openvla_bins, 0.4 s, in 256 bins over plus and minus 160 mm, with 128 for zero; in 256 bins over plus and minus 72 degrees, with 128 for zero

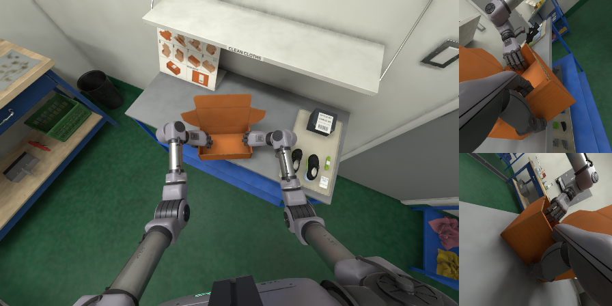R 109 -56 842, -20 -4 98, -98 -1 -20, 6, tips 15 39 122, 22 60 124, 5 61 124, -12 62 121, -32 67 109. L -140 -36 820, 7 20 98, -99 8 5, 37, tips 15 -21 124, 23 -73 125, 5 -73 125, -13 -70 122, -33 -72 109. Base. Head -8 69. Camera 788, 0 -36 -93

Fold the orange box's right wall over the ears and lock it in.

128 129 131 128 128 128 0 128 128 128 128 128 128 128 128 128 128 128 128 128 128 128 122 124 129 141 132 125 69 128 124 128 128 133 128 128 132 128 129 134 128 129 133 128 128 128 128 128 128
